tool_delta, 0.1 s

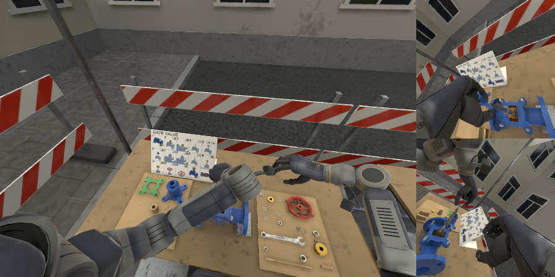R 270 516 321, -39 89 24, -75 -46 47, 40, tips 15 19 125, 21 74 126, 4 75 125, -12 75 122, -27 77 109. L 61 545 308, 0 100 0, 31 0 -95, 15, tips 15 -26 124, 15 -68 125, 7 -43 74, -10 -40 66, -22 -39 60. Base. Camera 1640, 0 70 71, 100 0 0

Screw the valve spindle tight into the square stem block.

R500500500500500500499t500500500i500500500m500500500r500500500l500500500 L500500503500500499499t500499500i500502500m500500500r500500500l500500500 B500500500
